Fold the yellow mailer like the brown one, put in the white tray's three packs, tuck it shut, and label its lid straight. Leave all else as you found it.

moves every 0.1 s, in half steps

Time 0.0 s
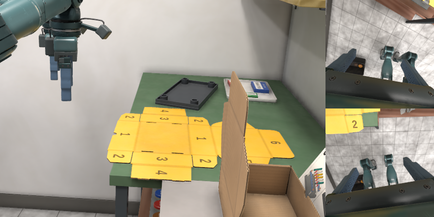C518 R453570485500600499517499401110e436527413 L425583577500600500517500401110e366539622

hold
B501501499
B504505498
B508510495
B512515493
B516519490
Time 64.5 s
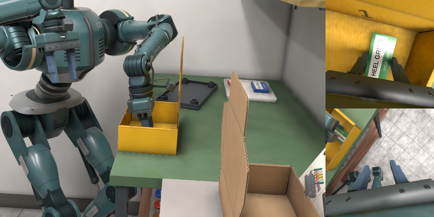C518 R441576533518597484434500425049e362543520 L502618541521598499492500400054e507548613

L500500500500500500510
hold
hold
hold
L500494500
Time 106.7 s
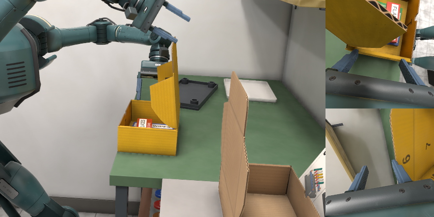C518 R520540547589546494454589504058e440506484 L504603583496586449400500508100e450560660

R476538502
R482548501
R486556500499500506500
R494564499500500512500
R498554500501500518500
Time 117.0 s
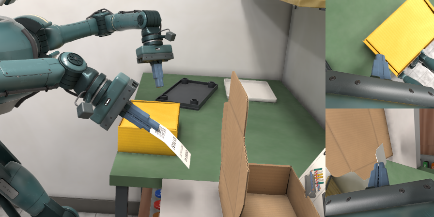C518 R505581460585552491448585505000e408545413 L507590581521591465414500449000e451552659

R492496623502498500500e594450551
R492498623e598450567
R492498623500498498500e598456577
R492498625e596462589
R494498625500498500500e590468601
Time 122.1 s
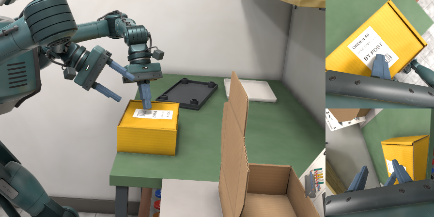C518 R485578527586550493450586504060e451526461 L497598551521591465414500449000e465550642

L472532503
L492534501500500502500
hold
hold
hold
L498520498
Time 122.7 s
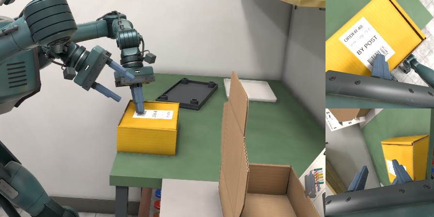C518 R484578527586550493450587504060e451526461 L493601551522591464414501449000e465551643

hold
hold
R502500500
hold
R504500499
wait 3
L498488511
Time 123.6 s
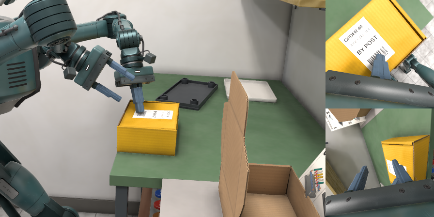C518 R485578527586550493450587504060e451526461 L493601551522591464414501449000e465551643

L498458525501500504540
L501440540500500500540
L501444553500500500540
L502452559500500500540
L500456563500500500540e458492541
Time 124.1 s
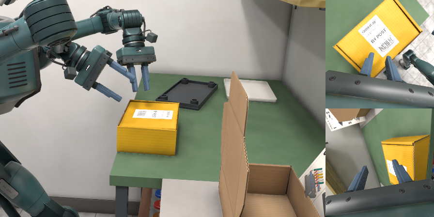C518 R485578527586550493450586504060e451526461 L493587565521591465414500449033e457549652

L500458563e458494539
L500458563e459496535
L500460561
L501464555
L501478532
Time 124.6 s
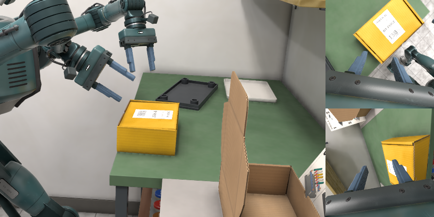C518 R485578527586550493450586504060e451526461 L493576581521591465414500449060e446548661

hold
hold
hold
hold
hold
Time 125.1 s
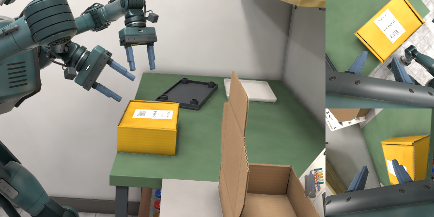C518 R485578527586550493450586504060e451526461 L493576581521591465414500449060e446548662

hold
hold
hold
hold
hold
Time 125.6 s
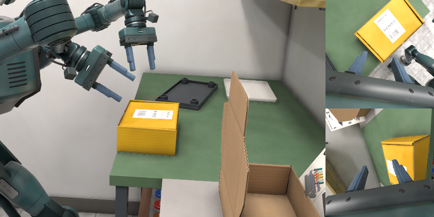C518 R485578527586550493450586504060e451526461 L493576581521591465414500449060e446548662

done
